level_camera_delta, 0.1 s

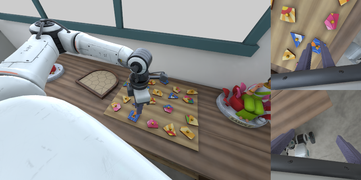R 443 309 -88, 0 100 0, 49 0 -87, 128. L 14 416 262, 0 100 0, 22 0 -98, 24. Base. Head 36 47. Camera 494, 0 73 68, 100 0 0

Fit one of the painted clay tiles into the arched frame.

R500500500 L493506499500482500500 B500500500 E500500
